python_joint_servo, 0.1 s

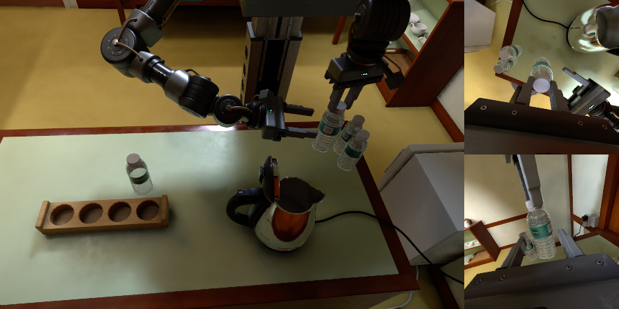R joints 48 44 -69 105 -17 19 -125, 508 -50 1025, 15 99 -9, 99 -15 0, 64. L joints 124 -5 -125 91 -52 33 -162, 515 3 1091, 0 0 -100, 20 -98 0, 31. Torso joints 789. Camera 998 -328 1568, -59 11 -80, 10 99 5
right.servo_j([0.844, 0.763, -1.204, 1.841, -0.289, 0.336, -2.174])
right.gripper.move(0.064)
left.servo_j([2.161, -0.089, -2.175, 1.584, -0.903, 0.584, -2.827])
left.gripper.move(0.031)
torso.move(0.789)

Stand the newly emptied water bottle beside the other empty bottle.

right.servo_j([0.851, 0.689, -1.216, 1.816, -0.291, 0.285, -2.183])
left.servo_j([2.163, -0.088, -2.174, 1.585, -0.904, 0.585, -2.826])
left.gripper.move(0.000)
